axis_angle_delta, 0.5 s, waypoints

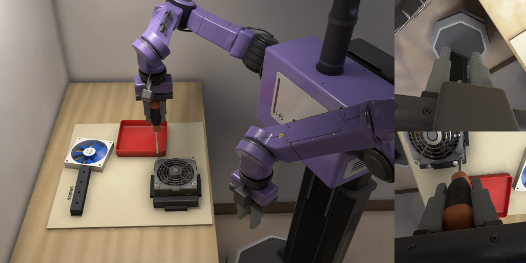R 430 -219 233, -1 0 -100, 92 -38 -1, 30. L 370 157 183, 0 0 -100, 24 -97 0, 27. Camera 783 638 948, -38 -67 -64, -88 48 2

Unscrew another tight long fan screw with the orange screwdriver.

right position: 0.1 0.0 0.1; rotation: 0.00 0.00 -1.00 76.3; gripper: 2.0
left position: 0.0 0.0 0.0; rotation: -0.11 0.11 0.99 0.1
